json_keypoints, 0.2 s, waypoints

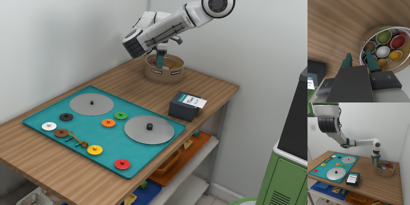R 695 -252 110, 1 -1 -100, 63 -78 1, 45. Base. Camera -204 1237 893, 45 -74 -50, -82 -56 10
{"arm": {"points": [694.7, -251.4, 230.2, 674.8, -227.0, 109.9, 715.8, -277.7, 110.6]}, "base": [0.0, 0.0, 0.000]}

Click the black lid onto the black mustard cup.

{"arm": {"points": [704.6, -195.5, 229.0, 688.2, -175.5, 108.9, 721.1, -216.3, 109.0]}, "base": [0.2, -0.2, 0.000]}
